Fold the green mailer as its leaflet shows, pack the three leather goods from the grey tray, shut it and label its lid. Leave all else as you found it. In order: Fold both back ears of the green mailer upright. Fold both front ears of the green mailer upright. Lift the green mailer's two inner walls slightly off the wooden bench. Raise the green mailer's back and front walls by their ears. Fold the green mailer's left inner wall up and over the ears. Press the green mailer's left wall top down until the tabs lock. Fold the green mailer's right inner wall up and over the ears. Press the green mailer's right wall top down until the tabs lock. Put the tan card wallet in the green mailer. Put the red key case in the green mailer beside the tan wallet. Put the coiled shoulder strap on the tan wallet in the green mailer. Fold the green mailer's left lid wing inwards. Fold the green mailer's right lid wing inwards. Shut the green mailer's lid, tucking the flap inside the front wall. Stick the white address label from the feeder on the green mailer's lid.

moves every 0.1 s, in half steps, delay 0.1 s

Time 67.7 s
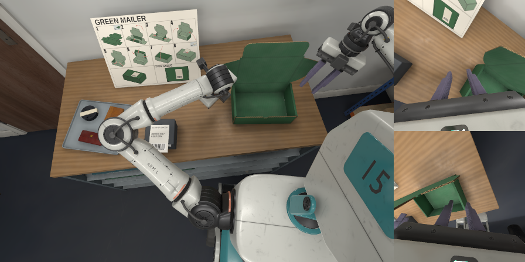C568 R595665356465593486576519438039e651626303 L502676353502594533556472578066e437623293

R523458507482560531500 L382504498495408462526e439554427
R525460509482560531503 L373508494497416463507e441566417
R524460511482560531500 L368510489501430465500
R524458513482560531504 L369512483502442470500
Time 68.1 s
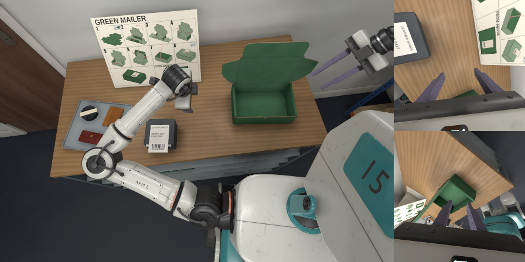C568 R599657358443582494541523412045e661628297 L479677353508594533497467594093e427633280

R524454521482560531500 L369514481503448474500
R522452533484558531500 L367514482503450474500
R510454555491548525500e516496483 L367514484503450474500
R498458573497534516500e486486508 L367512482503448474500
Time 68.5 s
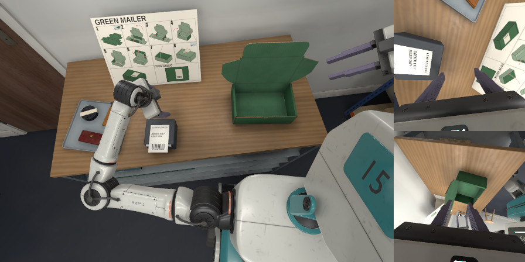C568 R604647363427567515494515401049e672632288 L450679349515591539454471584093e419650261

R486464583502522509500e459480533 L365512482505448474500e505550452
R482472580506512503500 L365514484505450474500e505542464
R489484549 L367514484503450474500e505528476
R495496517502502498500 L365514484503450474500e503514486
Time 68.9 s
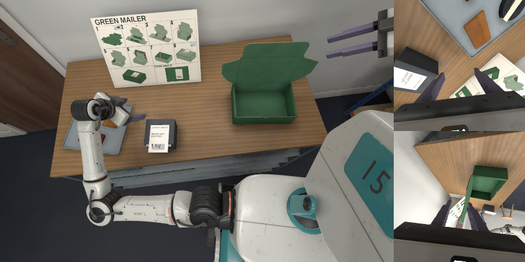C568 R602639380426562526480516403049e665628294 L421682346517586547421483559093e419661251

L365510484505450474500e502506492
L373508484505452476500e500498500
L420506491503470486500e499496504
L474500499e500498502
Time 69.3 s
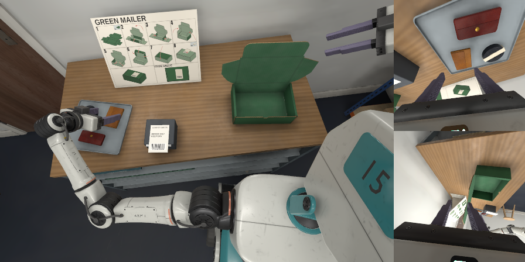C568 R602639381427562527479516404049e663627295 L393685342516582555404501527093e420663249

L497496504499498504500e502504502
Le500500502
hold
hold
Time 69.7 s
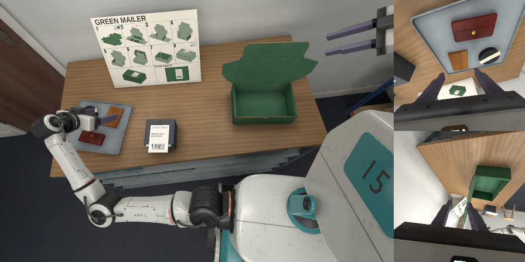C568 R602639381427562527479516404049e663627295 L392685343514582555403500525093e420663249

hold
hold
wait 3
L502526511
L502552521
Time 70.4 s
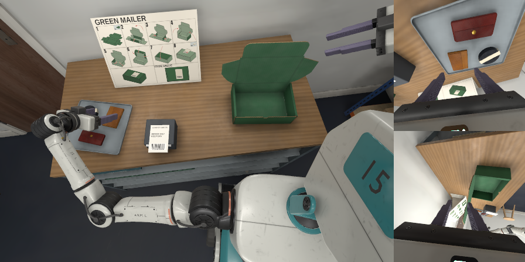C568 R602639380427562527479517404049e663627295 L392687344514582555403500525093e420663249

L500558520
L501546516
L502540513
L502536511e502510498
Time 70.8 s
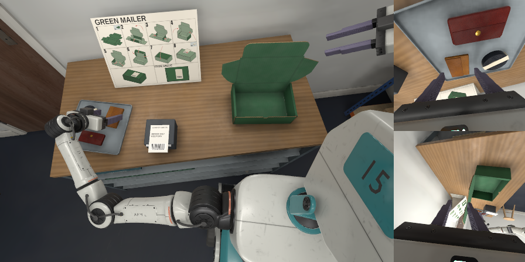C568 R602639381427562527479517404049e663627295 L392697347514582555403500525093e420663249

L501522506
L501506504
hold
L500500500500500500463
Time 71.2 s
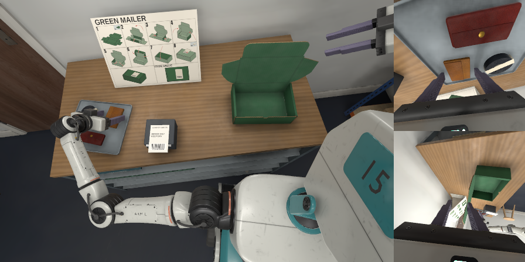C568 R602639381427562527479517404049e663627295 L393701349514582555403500525093e420664249

hold
hold
hold
hold
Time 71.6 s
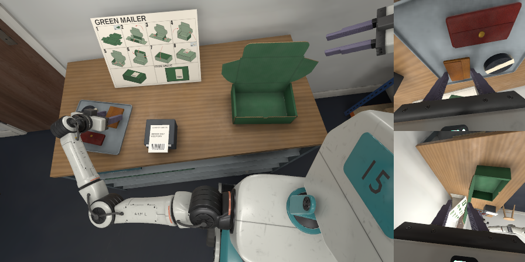C568 R602639381427562527479517404049e663627295 L393701348514582555403500525069e420664249

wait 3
L500460500
L502422500
L514406501
L534412503500498500500
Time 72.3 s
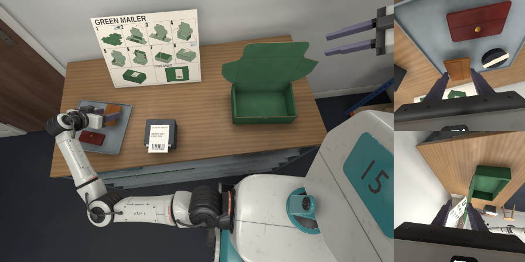C568 R602639381427562527479517404049e663627295 L393690348514582555403500525069e419660251

L574440506500496500500e500504500
L610470509500494500500e504524491
L630486511500494500500
L637492510500494498500
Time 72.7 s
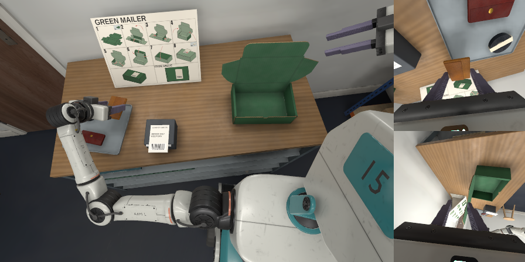C568 R602639381427562527479516404049e663627295 L408679349511582556402499522069e420662250

L637496510501494496500
L637496510501494496500e498490512
L639496510500494498500e497480528
L639494510500494498500
